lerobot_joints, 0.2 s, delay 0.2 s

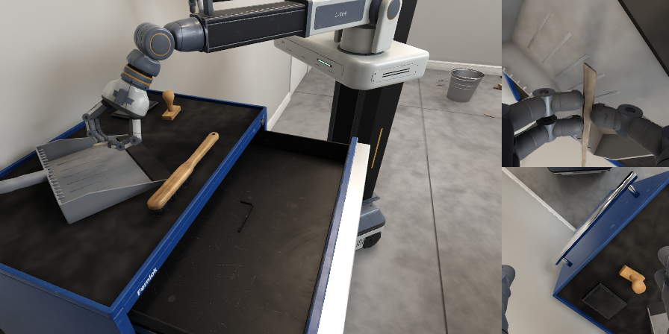R joints -21 115 156 0 -115 -69, 538 18 351, 0 0 -100, 0 100 0, 126, tips 0 -75 146, 12 74 147, -12 74 147. L joints 12 91 263 0 -52 -42, 869 340 170, 61 13 -78, -71 53 -46, 4, tips 0 13 129, 12 -9 130, -12 -8 130. Torso joints 693. Camera 814 1002 534, -32 -74 -59, -91 41 -2
{"right_j1.pos": -21.0, "right_j2.pos": 115.2, "right_j3.pos": 155.8, "right_j4.pos": 0.0, "right_j5.pos": -115.1, "right_j6.pos": -68.9, "right_grip.pos": 100, "right_thumb_x.pos": 0.0, "right_thumb_y.pos": -74.9, "right_thumb_z.pos": 145.6, "right_index_x.pos": 11.5, "right_index_y.pos": 73.6, "right_index_z.pos": 146.8, "right_middle_x.pos": -11.5, "right_middle_y.pos": 73.6, "right_middle_z.pos": 146.8, "left_j1.pos": 11.7, "left_j2.pos": 90.9, "left_j3.pos": 262.9, "left_j4.pos": -0.1, "left_j5.pos": -52.3, "left_j6.pos": -41.6, "left_grip.pos": 3, "left_thumb_x.pos": 0.0, "left_thumb_y.pos": 12.6, "left_thumb_z.pos": 128.7, "left_index_x.pos": 11.5, "left_index_y.pos": -9.4, "left_index_z.pos": 130.2, "left_middle_x.pos": -11.5, "left_middle_y.pos": -8.4, "left_middle_z.pos": 129.6, "t1.pos": 693.5}

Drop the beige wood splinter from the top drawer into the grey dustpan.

{"right_j1.pos": -21.0, "right_j2.pos": 115.2, "right_j3.pos": 155.9, "right_j4.pos": 0.0, "right_j5.pos": -115.1, "right_j6.pos": -68.9, "right_grip.pos": 100, "right_thumb_x.pos": 0.0, "right_thumb_y.pos": -74.9, "right_thumb_z.pos": 145.6, "right_index_x.pos": 11.5, "right_index_y.pos": 73.6, "right_index_z.pos": 146.8, "right_middle_x.pos": -11.5, "right_middle_y.pos": 73.6, "right_middle_z.pos": 146.8, "left_j1.pos": 11.7, "left_j2.pos": 88.5, "left_j3.pos": 269.5, "left_j4.pos": -0.1, "left_j5.pos": -49.8, "left_j6.pos": -41.5, "left_grip.pos": 0, "left_thumb_x.pos": 0.0, "left_thumb_y.pos": 9.1, "left_thumb_z.pos": 126.8, "left_index_x.pos": 11.5, "left_index_y.pos": -5.9, "left_index_z.pos": 128.3, "left_middle_x.pos": -11.5, "left_middle_y.pos": -4.9, "left_middle_z.pos": 127.3, "t1.pos": 693.5}
